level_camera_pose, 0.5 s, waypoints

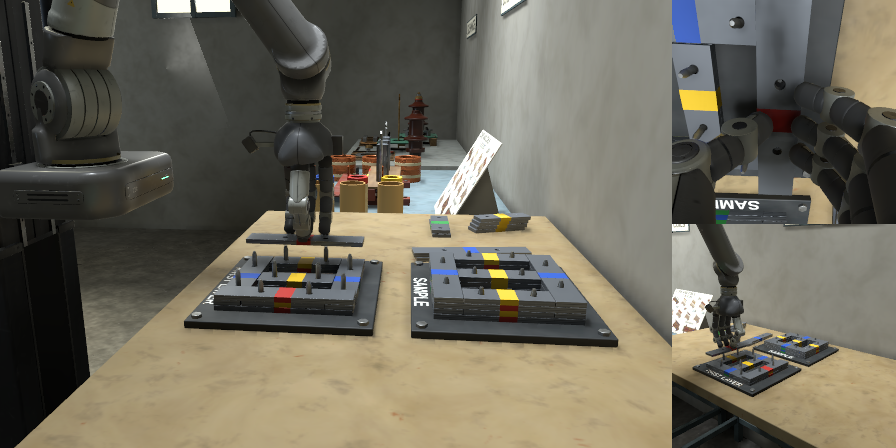R -54 244 993, 0 100 0, 12 0 99, 15, tips 0 -22 176, 30 17 178, 0 17 178, -30 17 178. Base. Camera 334, 0 24 97, 100 1 0
R487561498500600500512500599015t500500500i500500500m500500500r500500500 B500500500

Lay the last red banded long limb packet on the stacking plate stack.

R487566498500600500512500599000t500523490i500489495m500489495r500488495
